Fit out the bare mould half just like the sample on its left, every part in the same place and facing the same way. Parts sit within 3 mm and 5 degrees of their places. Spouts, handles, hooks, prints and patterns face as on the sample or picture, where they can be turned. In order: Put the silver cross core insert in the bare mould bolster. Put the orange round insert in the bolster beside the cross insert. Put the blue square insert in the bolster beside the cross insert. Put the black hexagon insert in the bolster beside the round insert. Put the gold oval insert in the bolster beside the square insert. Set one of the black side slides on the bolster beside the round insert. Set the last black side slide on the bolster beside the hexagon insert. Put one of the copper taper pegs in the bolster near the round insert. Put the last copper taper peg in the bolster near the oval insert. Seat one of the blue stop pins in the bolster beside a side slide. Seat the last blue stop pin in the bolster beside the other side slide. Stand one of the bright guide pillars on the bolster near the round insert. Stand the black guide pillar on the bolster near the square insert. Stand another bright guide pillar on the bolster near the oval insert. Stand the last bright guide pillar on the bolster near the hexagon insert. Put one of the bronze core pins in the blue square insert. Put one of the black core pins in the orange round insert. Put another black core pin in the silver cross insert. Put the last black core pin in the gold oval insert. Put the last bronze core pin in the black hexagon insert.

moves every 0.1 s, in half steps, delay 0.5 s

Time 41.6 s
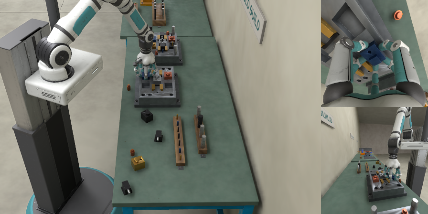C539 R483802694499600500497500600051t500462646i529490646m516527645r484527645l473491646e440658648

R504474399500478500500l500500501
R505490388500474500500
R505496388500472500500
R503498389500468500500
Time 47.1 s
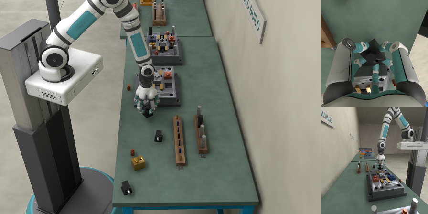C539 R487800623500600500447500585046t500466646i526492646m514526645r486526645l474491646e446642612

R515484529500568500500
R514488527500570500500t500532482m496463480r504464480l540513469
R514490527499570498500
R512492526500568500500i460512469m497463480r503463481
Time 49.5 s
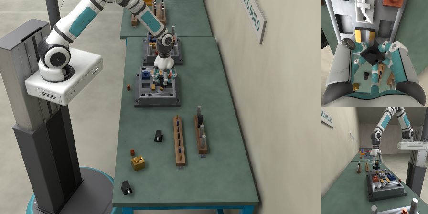C539 R509786662500600499560500420046t500465646i526491646m515525645r485525645l474491646e448650628

R503520510502516499500
R501506502
hold
hold
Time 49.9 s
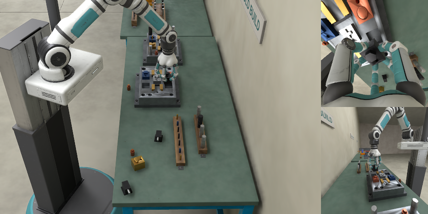C539 R514787670500600500514500401046t500465646i526491646m515525645r485525645l474491646e450655632

hold
R498498499500502500500
R497504497501502502500i460511469r500465483l541512468
R497508497
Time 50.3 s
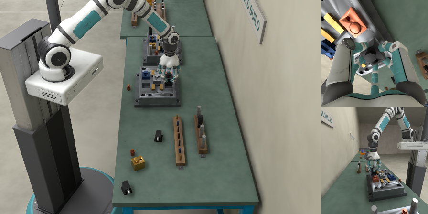C539 R515792672500600500504500400046t500465646i526491646m515525645r485525645l474491646e452658633

R498508499
R498508499500500500500
R498508499
R498506499
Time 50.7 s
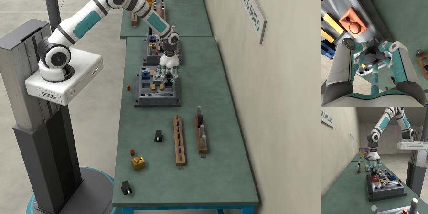C539 R515793672499600500503500400046t500465646i526491646m515525645r485525645l474491646e452659633

R498502499
R498498499i460511469m501465483l541511468
hold
hold
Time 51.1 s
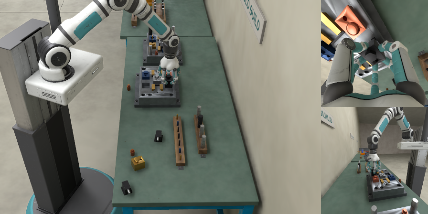C539 R515796672498600500503500400046t500465646i526491646m515525645r485525645l474491646e454661634

R495504497i460510469l540511469
R493514498
R493518498
R495518497i460510471r499466484l541511468
R495518497
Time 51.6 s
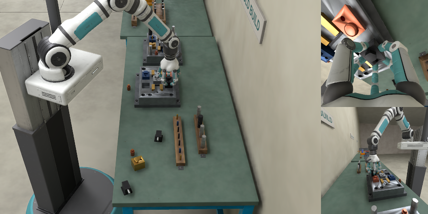C539 R515797672498600500503500400046t500465646i526491646m515525645r485525645l474491646e454662634

R495516497
R495512497i460510470m501466484l540510470
hold
hold
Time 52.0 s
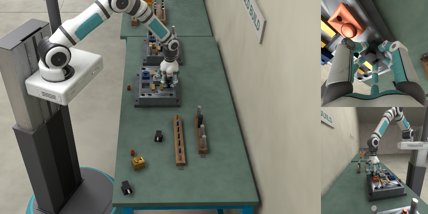C539 R515801672499600500503500400046t500465646i526491646m515525645r485525645l474490646e455664635

R496506499t500518493i477506488m497482493r503482493l523505488
R498498499498502501500t500499500i499500500m500499500r500499500l501500500
R498496499i500500501m501500500r499500500l499500500
Ri500500499m501500500r499500500
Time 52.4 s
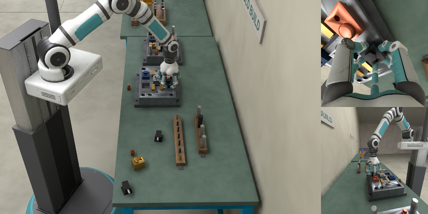C539 R515802672499600501503501400046t500465646i526491646m515525645r485525645l474491646e456665635

Rt500500499i500500499l501500499
R498494499i500500499m502500499r499500499l500500499
R498480499t500496500i504499500m505503500r496503500l496498500
R497462497t500491500i513496500m510509501r490509500l488496500
R492442481500502500500t500488500i516495500m511511501r488511501l484495500
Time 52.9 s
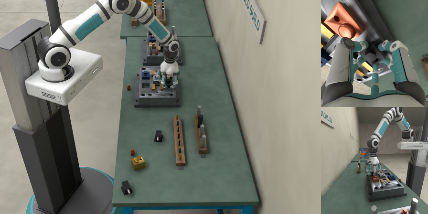C539 R515802672498600500502500400050t500462646i528490646m515527645r485527646l471490647e456665635

R486432460500506500500t500493500i512497500m507508501r492508501l489497500
R478446431500510500500t500499500
R473470408500516500500t500502500r499501500
R470488398500520500500t500503500
R470496396498522501500
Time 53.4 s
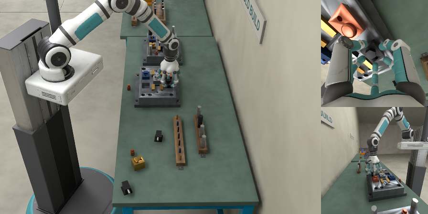C539 R515797671499600500502500400065t500456646i535488646m522532646r479532646l464488646e453659633

R470498396498524501500
R470498396500526500500
R470498396500528500500
R468498397498530501500
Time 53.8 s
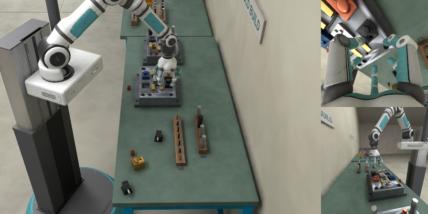C539 R510787655499600501493501400077t500452646i544486646m527537646r473538646l456485646e449648623

R470498396498532501500
R470498396498532501500
R470498396498532499500
R468498397498530499500
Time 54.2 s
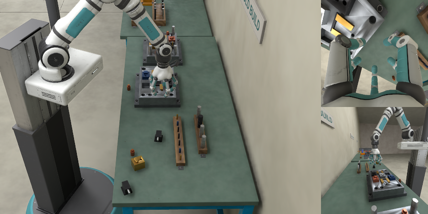C539 R504787633499600501474501403076t500454646i544486646m527537646r473538646l456485646e446642612

R470498396500530500500
R470498396500532500500
R470498396498532501500
R470498396498530501500
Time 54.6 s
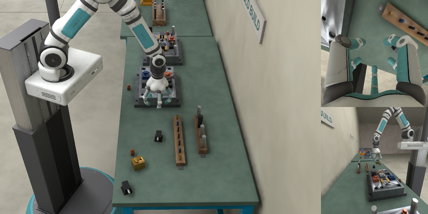C539 R498787610499600501452500412076t500454646i544486646m527537646r473538646l456485646e444638601

R470498396498528499500
R470498396498526499500
R470498396498526501500
R470500396498524501500
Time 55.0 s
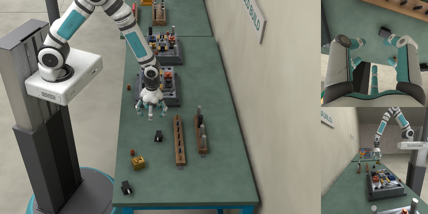C539 R492787588499600501433501426076t500454646i544486646m527537646r473538646l456485646e441636590

R470510398498520501500
R472524404498518501500
R477548423498512501500
R484566446498508501500
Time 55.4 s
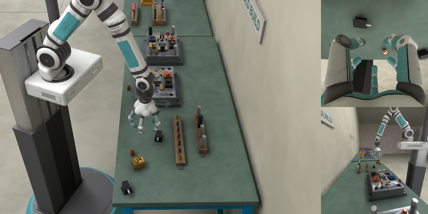C539 R486787565500600501419500442076t500454646i544486646m527537646r473538646l456485646e438635578

R490562474
R495544491
R498522499
R496506501499500498500
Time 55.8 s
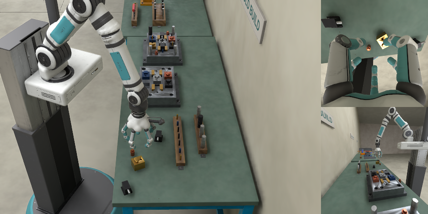C539 R480791544500600500411500455076t500454646i544486646m527537646r473538646l456485646e439640566

hold
hold
hold
hold
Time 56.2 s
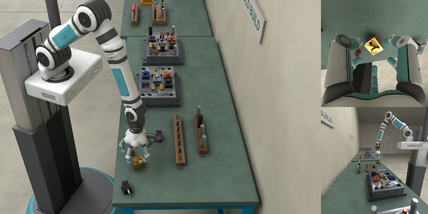C539 R479803539499600500410499457076t500454646i544486646m527537646r473538646l456485646e444647560

hold
R498500501
hold
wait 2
R498516501t500502500i497501500m499497500r502497500l503501500
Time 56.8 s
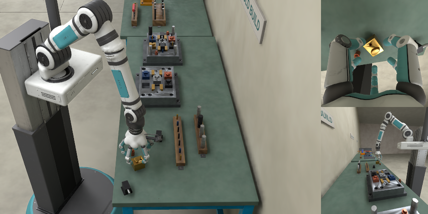C539 R478803539500600500410500457076t500454646i544486646m527537646r473538646l456485646e444647560

R498534501t500504500i496501500m498496500r502496500l504502500
R499538498r502496500l504502500
R499534498t500504500i496501500m497497500r503496500l504502500
R498526501t500504500i496501500m497497500r503497500l504501500
R496516501m497497500r503497500l504501500
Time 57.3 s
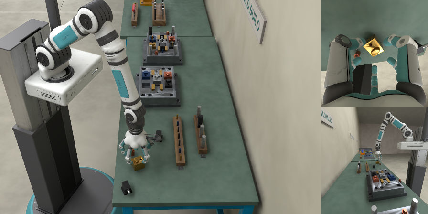C539 R478804539500600500410500457076t500454646i544486646m527537646r473538646l456485646e445648560

R498506501t500504500i496501500m498497500r503497500l504501500
Ri496501500m498497500r502496500l504501500
Rt500504500i496501500m498497500r502496500l504501500
Rt500504500i496502500m498497500r502496500l504501500
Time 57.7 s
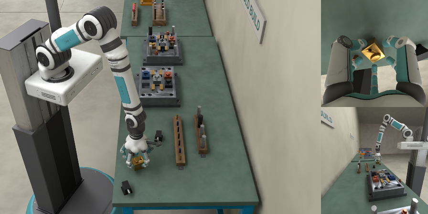C539 R479812539500600500410500457066t500459646i540487646m524533646r476533646l461488646e449654557

Rt500501500m498496500r500501500l504501500
Rt500498500i496501500m501501500r499501500l504502500
Ri496501500m501501500l504502500
Rl504502500
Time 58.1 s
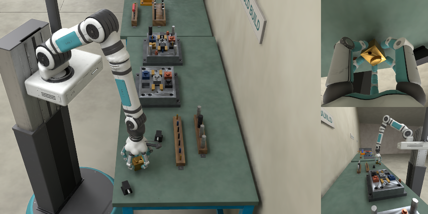C539 R479814539500600500410500457057t500463646i535488646m521530646r479529646l466489646e450655557

Ri496501500l504501500
R498500499i496501500l500499500
Rt500505499i494502498m496494498r505494498l507502497
Rt500517494i479507489m485480490r515480490l523507488
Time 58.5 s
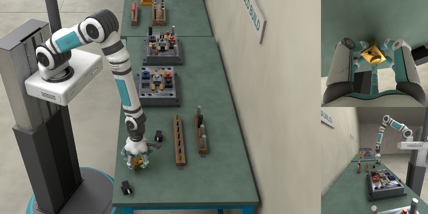C539 R479813539500600500410500457057t500463646i531490646m521529647r479530647l470490646e450655557

Rt500527487i466511477m478469479r522469479l536512476
R498498501t500529484i462512472m478467475r522467475l539512471
Rm482468477r517468477
R498494501m485469479
R498478501m485468479r514468479
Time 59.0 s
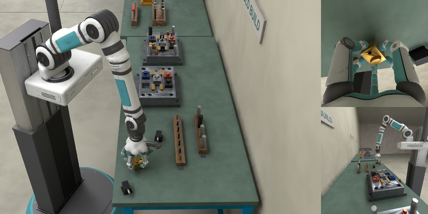C539 R479814539500600500410500457053t500464646i527491646m520528646r480528646l473491646e450655557

R499456502m486468479
R499426511r513467479l538510472
R499404525500496500500
R500406550500492500500m487467479r512467479
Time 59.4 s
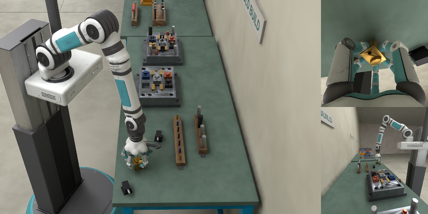C539 R479814539500600500410500457046t500466645i526492645m514526644r486526644l474492645e450655557

R501422573500488500500
R502448591500482500500
R503470601500478500500t500529484m489467479r511467479l539511471
R502486606502476499500
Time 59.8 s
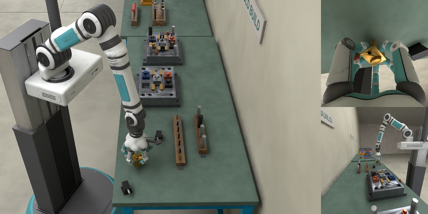C539 R479803541500600500410500457046t500466645i526492645m514526644r486526644l474492645e443645563

R502494608502474499500
R502496608502470499500i462512472m490467480r510466479
R501496608502468499500
R501496608502468499500m491467480r509466480
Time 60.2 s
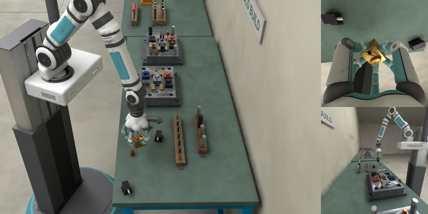C539 R479789558500600499415500447046t500465645i526491645m514525644r486526644l474492645e437635577

R501496608500466500500
R502496608502466499500i462513472m492466480r508466480l539512471
R502496608502466499500
R502494608502466499500r507466480
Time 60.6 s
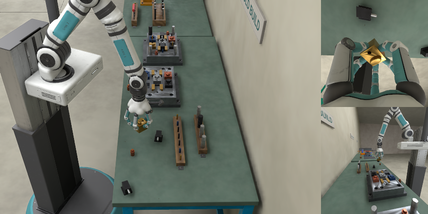C539 R480789581500600499428500431046t500465645i526491645m515525644r486525644l474492645e438634589

R502494608502466499500m493466480r506466480
R503496610502468499500
R503496610502468499500i462513471m494466481r506466481l539512470
R503494610502468499500
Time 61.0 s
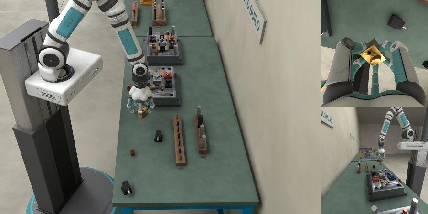C539 R481789605500600499447499415046t500465645i526491645m515525644r485525644l475492645e438634602

R502496608502470501500m495466481r505465481
R502496608502474501500
R504494607502476499500r504465481
R504494605502478499500
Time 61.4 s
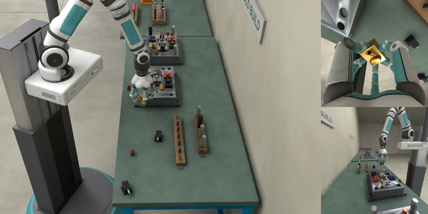C539 R482789628500600499470499405046t500465645i526491645m515525644r485525644l475492645e437636614

R502496598502482499500m496466482r503465482
R501504568502488499500
R501510537502494499500m497466482r502465482
R500508515
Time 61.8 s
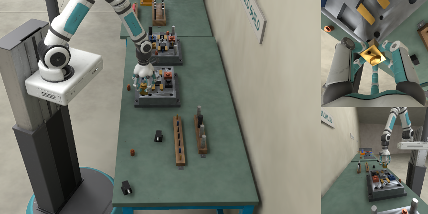C539 R482789652499600499491499400046t500465645i526491645m515525644r485525644l475492645e437640626

Rm498465482
hold
Ri461514470m499465482r501465481l540513469
hold
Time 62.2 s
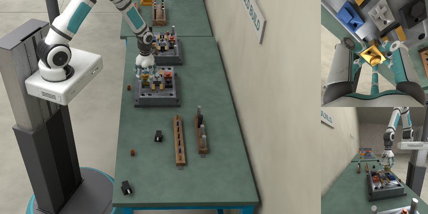C539 R483790670500600499503499400046t500465645i526491645m515525644r485525645l475491645e438644634

R498494499r500465482
hold
R497494497
Rm500465482r499465482
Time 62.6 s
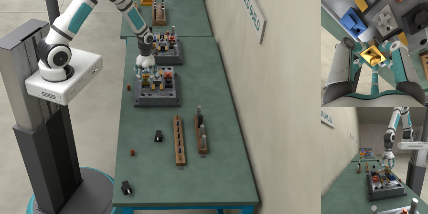C539 R483792671500600500503500400046t500465645i526491645m516524644r485525645l475491645e438645635

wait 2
R497500497
R496506495502502501500
R497510497
R499510498501500502500t500531483m500466483r499465483l540512469
R498510499
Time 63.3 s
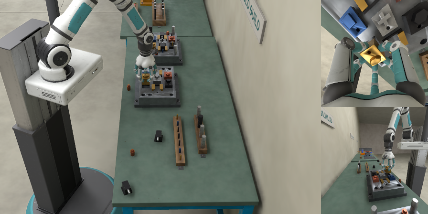C539 R483792671500600500503500400046t500465645i526491645m516524644r484525645l475491645e438645634

R498508499
R498506499
R498504499
hold
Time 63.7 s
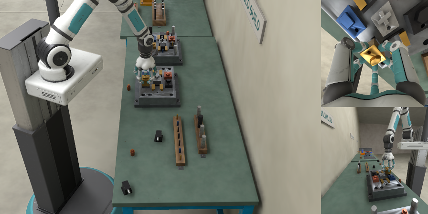C539 R483795671499600500502500400046t500465645i526491645m516524644r484525645l475491645e440647635

hold
hold
R498506499i461513470r499466483
R495516497
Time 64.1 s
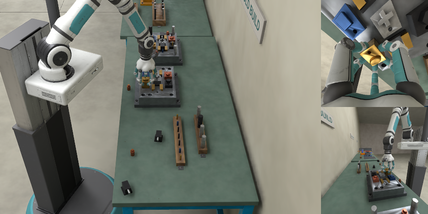C539 R483798671498600500503500400046t500465645i526491645m516525644r484525645l475491645e441649636

R495522497
R498520499
R498510499
Ri463511473m500467484l539511470
hold
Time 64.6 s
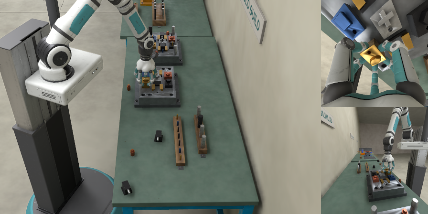C539 R483799671498600500503500400046t500465645i526491645m516524644r484525645l475491645e442650637

Rr499466484l540511469
R496506499t500524489i470509482m498474489r501474489l532509479
R498502499t500509497i489503496m498492498r502492498l512503495
R498498499t500499500i500500501m501500500r499500500l500500501
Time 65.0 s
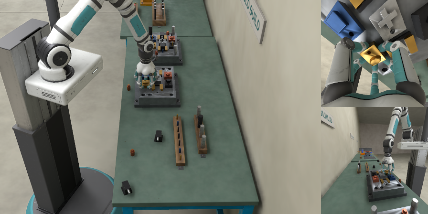C539 R483802671499600501502501400046t500465645i526491645m516525644r484525645l474491645e443652638

Ri500500499m501500500r499500500l499500500
Ri500500499
Rt500500499i500499499m502500499r499500499
R498496499t500498500i502499500m503501500r497501500l499499500
R498482499t500497500i503499500m503501500r497502500l498499499
R499464496500498500500i503499500m503501500
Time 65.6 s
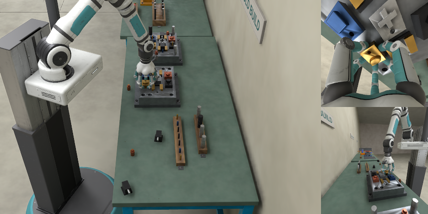C539 R483802671499600501502501400050t500462646i528491646m515527645r484527645l472491647e443652638

R501444481500494500500t500499500i501499500m501500500r499500500
R506432463500490500500t500501500i502499500m502502500r498502500l497499500
R512446434500478500500i505498501m503503501r497503501l494498501
R517470409500466500500t500501501i506498501r497503501l493498501
R520488398500454500500m503502502r497502501
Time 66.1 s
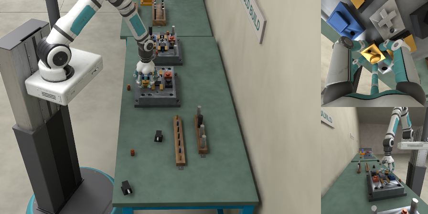C539 R483799671499600501503501400056t500460646i531490645m519528645r481528645l471490645e441649636

R521496396499448498500
R521498396498444499500
R520498396498440499500
R520498396500438500500
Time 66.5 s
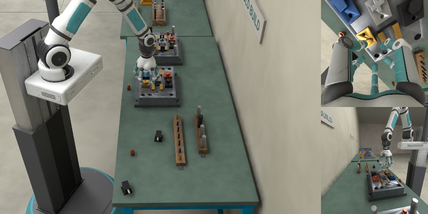C539 R486788657499600501519501402060t500460646i535488646m521530645r479531646l466488646e438641626

R520498396500436500500
R521498396499436498500
R521498396499438498500
R520500396499442498500
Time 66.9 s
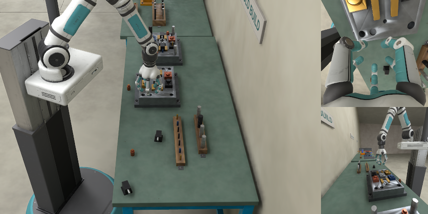C539 R491788635499600500557500418062t500461647i537488646m523531647r477532646l463488646e441638615

R520504398498448499500
R519518403498454499500
R517536409500462500500
R511560432500474500500
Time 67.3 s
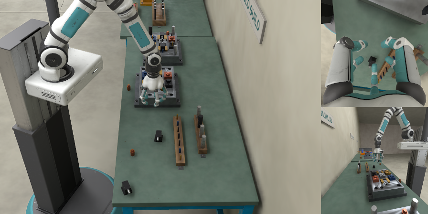C539 R496788612500600501588501452062t500461647i537488646m523531647r477532646l463488646e443638604

R508574456498486499500
R502564479498494499500
R498544492
R498520499
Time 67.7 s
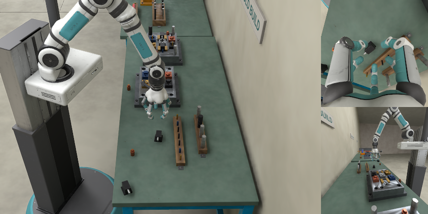C539 R500792591500600501599500485062t500461647i537488646m523531647r477532646l463488646e448642593

R496506499
hold
hold
R498512499t500502500i499501500m498498500r500499500l501501500
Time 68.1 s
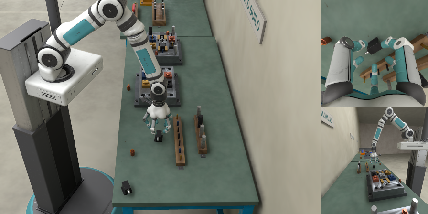C539 R502806585500600500600500492062t500461647i537488646m523531647r477532646l463488646e457651589

R498526499t500505500i496502500m496496500r502497500l504502500
R498532499t500505500m496495500
R498530501t500505500i496501500m497495500r503497500l504501500
R498522501t500505500i496501500m497495500r503497500l504501500
